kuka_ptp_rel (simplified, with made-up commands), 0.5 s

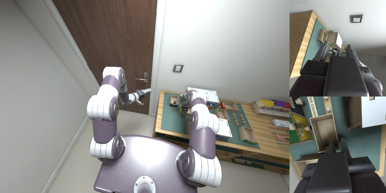R joints 3 74 21 52 -35 37 116, 545 -292 101, 0 -35 -94, -100 -1 1, 21. L joints 8 39 36 102 -50 -70 77, 531 91 320, 72 -63 -31, 5 -39 92, 60. Torso joints 933. Base. Camera 16 15 970, 58 12 -81, 20 -98 0

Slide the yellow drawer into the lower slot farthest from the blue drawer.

R: PTP_REL {A1 -0.22, A2 8.58, A3 -2.62, A4 -6.68, A5 0.61, A6 0.66, A7 -0.53}
